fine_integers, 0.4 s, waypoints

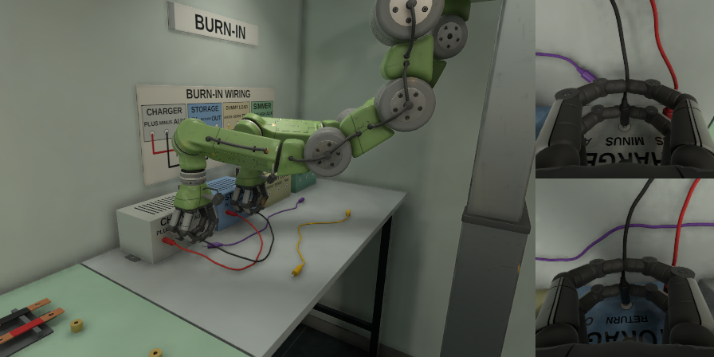R 483 145 39, 0 0 -100, 4 100 0, 0, tips 18 -7 130, 18 5 130, -18 11 129, -18 -12 129. L 479 375 39, 1 0 -100, 2 100 0, 0, tips 19 7 130, 18 -5 130, -18 -11 129, -18 12 129. Base. Camera -92 898 397, 55 -80 -25, -82 -57 1
48320,14530,3889,607,31377,11,0,1807,-693,12970,1842,497,12960,-1842,1069,12880,-1842,-1248,12943,47874,37457,3921,340,31354,71,0,1885,715,12976,1842,-483,13021,-1842,-1120,12884,-1842,1182,12890,0,0,0

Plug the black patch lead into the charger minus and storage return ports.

48877,14554,3875,610,31373,15,0,1833,659,11950,1842,-1685,11269,-1842,-1038,11423,-1842,958,11456,48474,37476,3886,335,31347,76,0,1858,-714,11956,1842,1744,11282,-1842,1033,11488,-1842,-919,11499,0,-6,-5
